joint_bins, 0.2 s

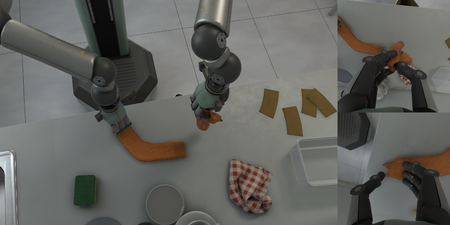R joints 104 6 -113 80 -70 16 135, 574 -3 830, 3 2 -100, 87 48 3, 40, tips 0 -30 145, 23 28 147, 0 28 147, -23 28 147. L joints 130 22 -139 70 -70 43 42, 649 280 1004, 4 -1 -100, -1 100 -1, 0, tips 0 6 143, 23 -2 144, 0 -12 147, -23 -2 144. Torso joints 624. Base. Camera 927 49 1786, -34 14 -93, 21 98 7

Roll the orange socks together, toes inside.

125 128 127 127 130 126 128 75 128 130 128 128 127 128 128 126 128 128 126 128 124 127 136 130 134 115 139 0 128 128 128 128 128 128 128 128 128 128 128 128 128 128 128 128
